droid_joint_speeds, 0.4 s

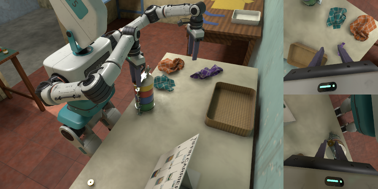R joints 112 3 -76 95 -67 102 -142, 321 53 239, 1 0 -100, -86 52 -1, 34. L joints 125 50 -110 70 108 -104 -125, 510 393 247, 0 0 -100, -59 81 0, 60. Torso joints 285. Base. Camera 737 -621 855, -38 65 -66, 89 45 -6

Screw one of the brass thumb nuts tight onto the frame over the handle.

[0.00, 0.00, 0.00, 0.00, 0.00, 0.00, 0.00, 0.90, 0.00, 0.00, 0.00, 0.00, 0.00, 0.00, 0.00, 0.53, 0.000, 0.000, 0.000, 0.000]
